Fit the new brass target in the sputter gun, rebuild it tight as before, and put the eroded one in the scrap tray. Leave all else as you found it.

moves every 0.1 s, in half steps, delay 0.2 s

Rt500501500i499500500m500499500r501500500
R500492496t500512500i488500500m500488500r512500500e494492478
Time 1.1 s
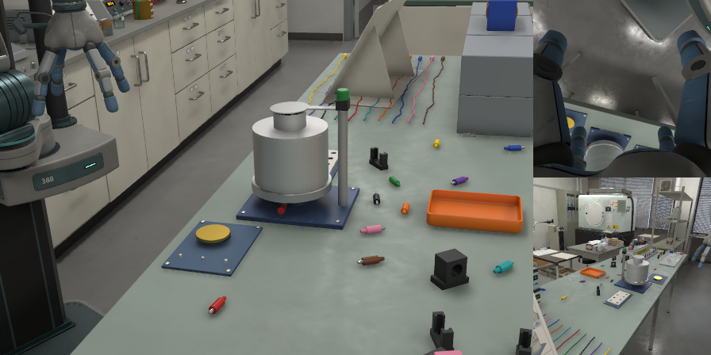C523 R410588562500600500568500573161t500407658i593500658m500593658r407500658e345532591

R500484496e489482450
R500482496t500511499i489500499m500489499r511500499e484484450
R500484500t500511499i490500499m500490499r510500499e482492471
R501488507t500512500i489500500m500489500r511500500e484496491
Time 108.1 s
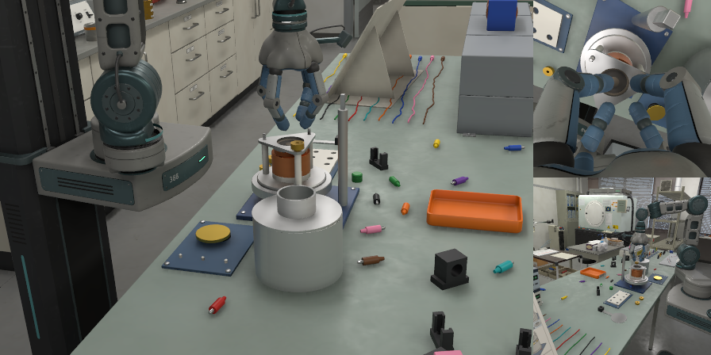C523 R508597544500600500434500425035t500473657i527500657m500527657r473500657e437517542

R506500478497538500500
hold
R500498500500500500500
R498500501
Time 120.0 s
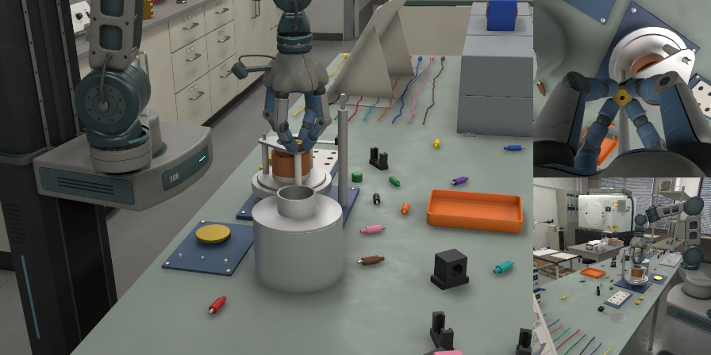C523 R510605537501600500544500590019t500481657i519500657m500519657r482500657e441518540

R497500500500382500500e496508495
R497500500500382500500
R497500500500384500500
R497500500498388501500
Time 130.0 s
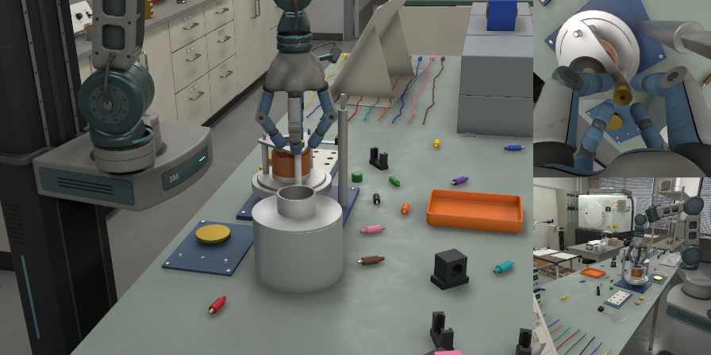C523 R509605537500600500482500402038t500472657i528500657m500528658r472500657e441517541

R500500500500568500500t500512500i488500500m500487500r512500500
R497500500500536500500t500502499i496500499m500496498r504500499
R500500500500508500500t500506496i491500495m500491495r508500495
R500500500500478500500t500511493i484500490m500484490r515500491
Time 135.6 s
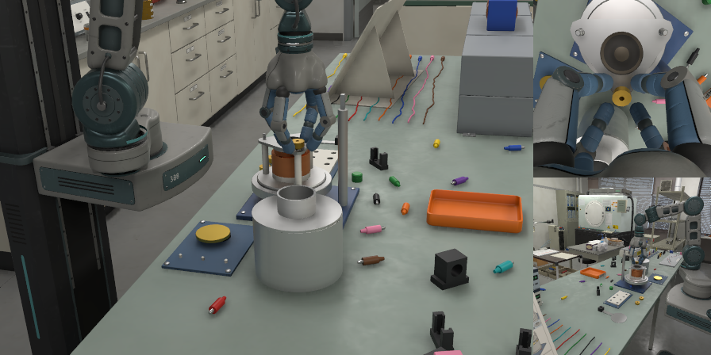C523 R509605537500600500579500438038t500472658i528500657m500528658r471500658e441518540

R503500500500616500500
R499498498500618500500
R500500500500618500500
R500500500500614500500t500506500i495500501m500493500r507500500
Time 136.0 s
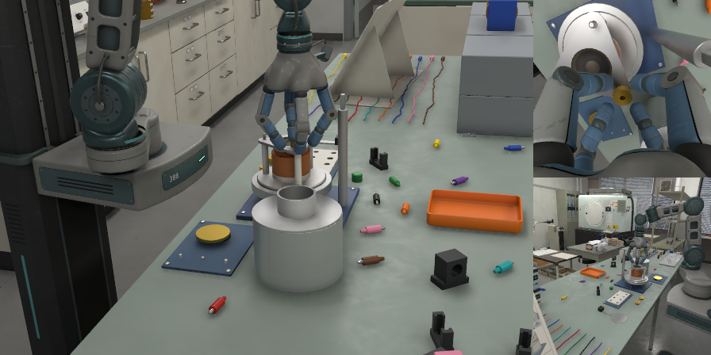C523 R509605537500600500503500400038t500472658i528500657m500528658r471500658e441518540

R500500500500592500500t500512500i489500501m500487500r513500500
R500500500500566500500t500512500i489500501m500487500r513500500
R500500500500536500500t500503499i496500498m500496498r504500498
R499500498500508500500t500505496i492500495m500491495r508500495
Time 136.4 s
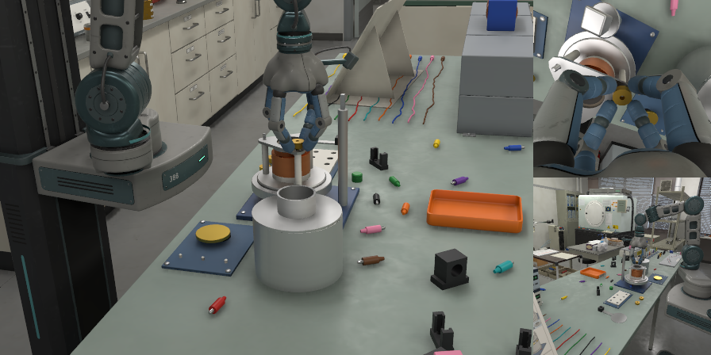C523 R509605537500600500434500424023t500479658i522500658m500521658r479500658e441517540

R499500498500478500500t500511493i484500490m500483490r516500490
R500498500500450500500t500514493i480500489m500480489r519500489
R500498500500418500500t500513493i481500490m500482489
R500498500500396500500i482500490
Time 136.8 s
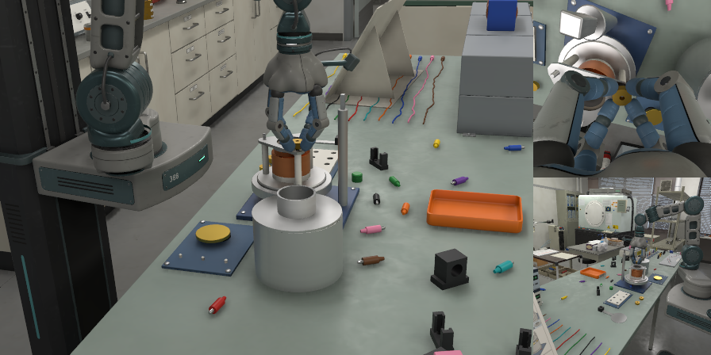C523 R509605537500600500436500424020t500480657i520500657m500519657r481500657e441517540

R500498500500386500500m500482490
R500496500500382500500
R500496500500382500500
R498496501500384500500
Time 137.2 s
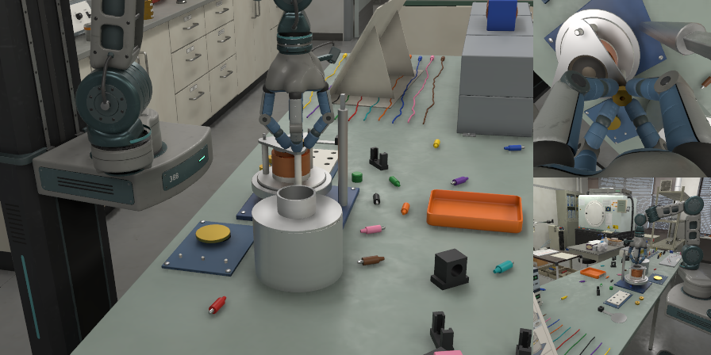C523 R509605537500600500507500400019t500481656i520500657m500519657r482500656e441517540

R498496501500384500500
R498496501500382500500
R498496501500382500500
R498496501500382500500
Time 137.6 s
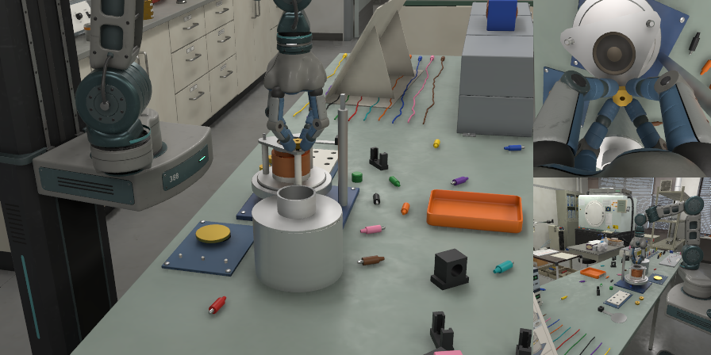C523 R509605536500600500581500441019t500481656i520500657m500519657r482500656e441517540

R498496501500384500500
R498496501498384501500
R498496501498382501500e498506497
R497496500500382500500
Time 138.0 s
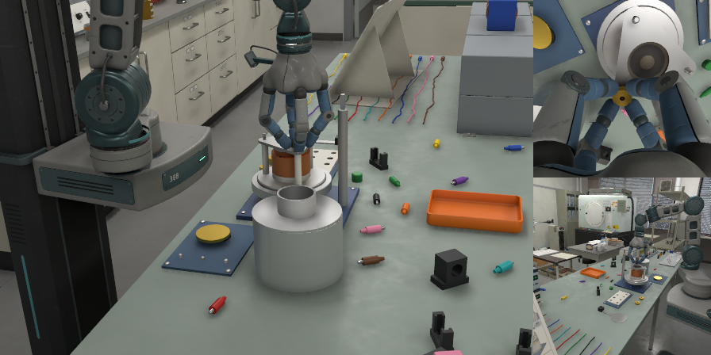C523 R510605536501600500597499523019t500481656i520500657m500519657r482500656e440517540

R497496500500384500500
R497496500498384501500
R497496500500384500500
R497496500500384500500
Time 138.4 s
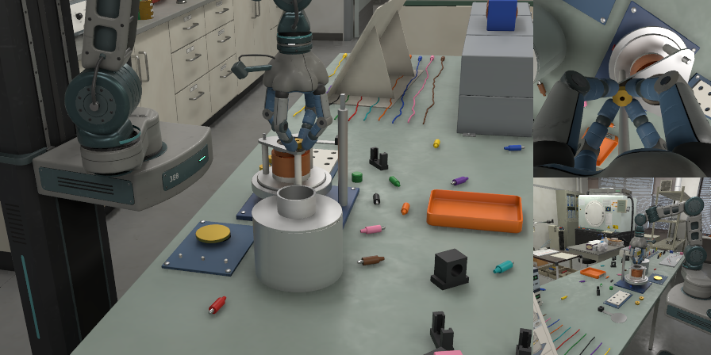C523 R510605537500600500545500590019t500481656i519500657m500519657r481500656e440518540

R497496500498382501500
R497496500498382501500
R497498500500384500500
R499500498500388500500
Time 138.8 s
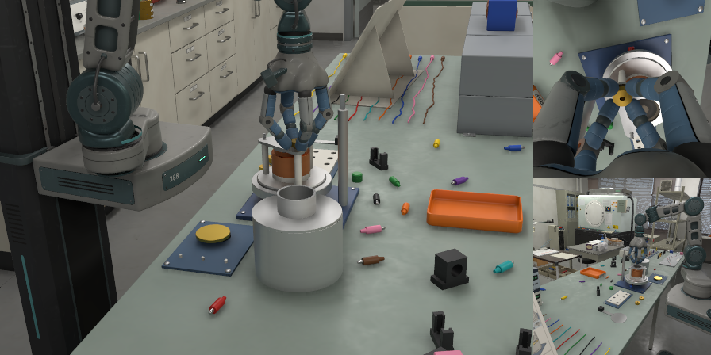C523 R509605537500600500460500592019t500481656i519500656m500519657r481500656e440518540

R499500498500408500500
R498500501500432500500
R498496501500464500500
R500494500500488500500
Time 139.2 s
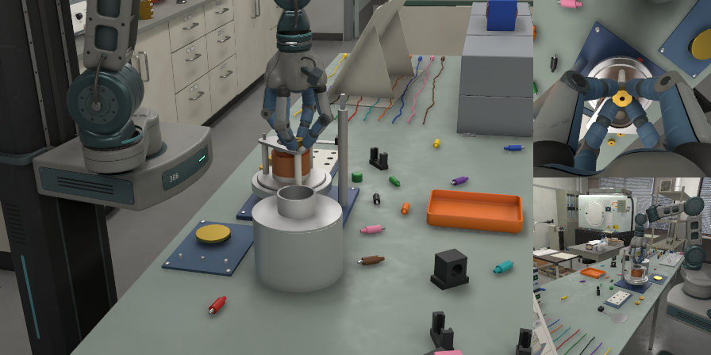C523 R509604537500600500409500540019t500481656i519500656m500519657r481500656e440518540

R500494500
hold
hold
hold
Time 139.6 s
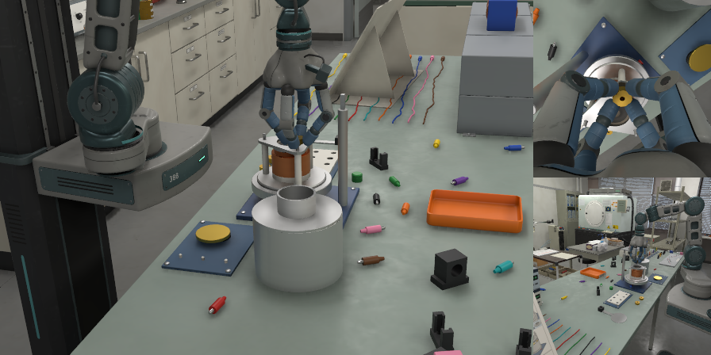C523 R509603537500600500405500530019t500481656i519500656m500519657r481500656e440518540

R499478498
R498454501
R499434508500504500500
R498432521500508500500
R498460544500518500500
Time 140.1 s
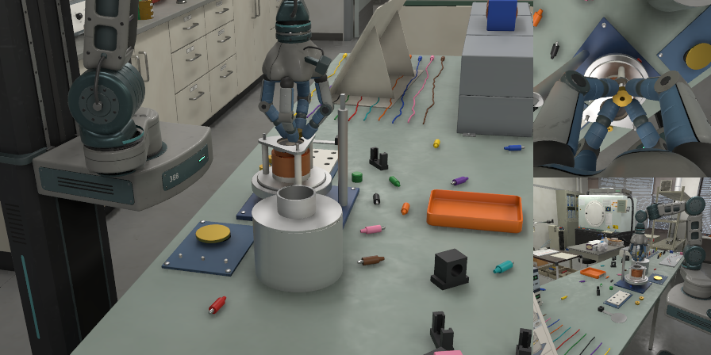C523 R509599537500600500405500531019t500481656i519500656m500519657r482500656e439517540

R494496569498526501500
R492520590500534503500
R492526600500538500500
R488528603500540500500
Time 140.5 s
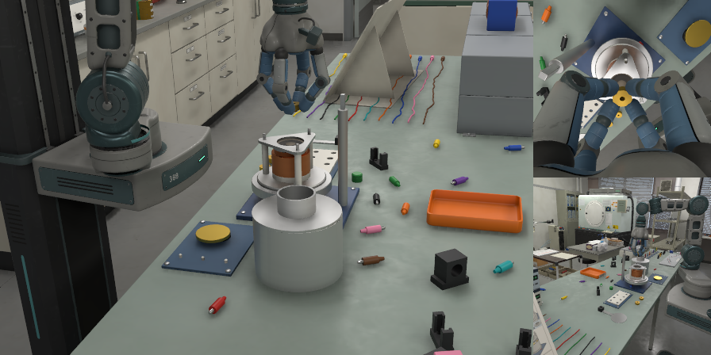C523 R508590546500600500409501542019t500481656i519500656m500519657r482500656e437517541

R490530604502542499500t500511495i482499490m500481489r517499491
R490536601503540500500
R489540600503540500500e532508526
R490546599501538502500
